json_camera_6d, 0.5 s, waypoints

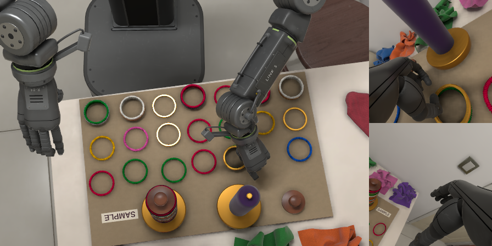R -213 -2 930, -1 25 97, 2 97 -25, 81, tips 13 -10 103, 18 89 104, 3 90 105, -11 90 102, -24 88 86. L 152 103 1360, 0 25 97, -51 -83 22, 10, tips 14 -23 91, 15 -54 92, 5 -37 56, -8 -34 51, -18 -33 45. Camera 1370, 1 -25 -97
{"right": {"position": [-0.213, -0.002, 0.930], "rotation": [1.000, -0.015, 0.012, 0.017, 0.969, -0.248], "gripper": 0.081, "thumb": [0.013, -0.010, 0.103], "index": [0.018, 0.089, 0.104], "middle": [0.003, 0.090, 0.105], "ring": [-0.011, 0.090, 0.102], "little": [-0.024, 0.088, 0.086]}, "left": {"position": [0.152, 0.103, 1.360], "rotation": [-0.858, 0.496, -0.132, -0.513, -0.830, 0.218], "gripper": 0.010, "thumb": [0.014, -0.023, 0.091], "index": [0.015, -0.054, 0.092], "middle": [0.005, -0.037, 0.056], "ring": [-0.008, -0.034, 0.051], "little": [-0.018, -0.033, 0.045]}}

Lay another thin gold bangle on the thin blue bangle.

{"right": {"position": [-0.212, -0.003, 0.930], "rotation": [1.000, -0.014, 0.012, 0.017, 0.968, -0.250], "gripper": 0.081, "thumb": [0.013, -0.010, 0.103], "index": [0.018, 0.089, 0.104], "middle": [0.003, 0.090, 0.105], "ring": [-0.011, 0.090, 0.102], "little": [-0.024, 0.088, 0.086]}, "left": {"position": [0.294, 0.012, 1.387], "rotation": [-0.762, 0.626, -0.166, -0.648, -0.736, 0.196], "gripper": 0.013, "thumb": [0.015, -0.021, 0.091], "index": [0.015, -0.057, 0.092], "middle": [0.005, -0.037, 0.062], "ring": [-0.008, -0.033, 0.054], "little": [-0.017, -0.033, 0.048]}}
